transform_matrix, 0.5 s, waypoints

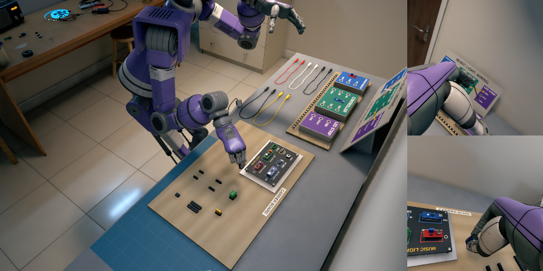R 394 -429 83, 21 -11 -97, 54 -81 21, 3, tips 15 34 125, 16 60 126, 7 44 64, -10 41 57. L 475 2 364, 34 -81 -48, -92 -39 0, 96, tips 15 12 123, 21 -106 124, 4 -106 125, -13 -107 122. Base. Camera 477 -1101 864, -21 69 -70, 96 26 -4
right matrix: 0.814 0.540 0.213 0.394 0.569 -0.814 -0.114 -0.429 0.112 0.214 -0.970 0.083; gripper: 0.003; thumb: 0.015 0.034 0.125; index: 0.016 0.060 0.126; middle: 0.007 0.044 0.064; ring: -0.010 0.041 0.057
left matrix: 0.187 -0.923 0.337 0.475 -0.442 -0.385 -0.810 0.002 0.877 0.003 -0.480 0.364; gripper: 0.096; thumb: 0.015 0.012 0.123; index: 0.021 -0.106 0.124; middle: 0.004 -0.106 0.125; ring: -0.013 -0.107 0.122
base: 0.000 0.000 0.000

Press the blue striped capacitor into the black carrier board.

right matrix: 0.977 0.070 0.200 0.460 0.096 -0.988 -0.123 -0.389 0.189 0.139 -0.972 0.088; gripper: 0.000; thumb: 0.017 0.048 0.120; index: 0.018 0.046 0.122; middle: 0.007 0.044 0.063; ring: -0.010 0.042 0.056
left matrix: 0.187 -0.923 0.336 0.475 -0.442 -0.385 -0.811 0.002 0.877 0.003 -0.480 0.364
